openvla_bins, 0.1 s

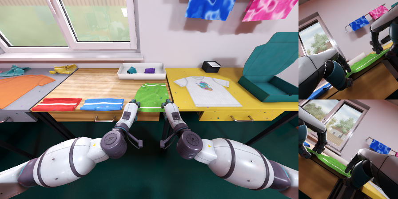R 94 62 607, -13 -3 99, -10 -99 -4, 18, tips 22 38 154, 30 74 155, 6 78 155. L -77 61 609, 12 -2 99, -12 99 3, 19, tips 22 -37 153, 30 -78 154, 6 -75 154. Base. Head 0 42. Camera 1220, 0 -74 -67

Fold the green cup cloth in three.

128 128 126 128 128 128 19 128 129 128 128 127 128 128 127 128 128 129 127 128 128 128 23 128 127 128 128 129 128 128 129 128 128 128 128 128 128
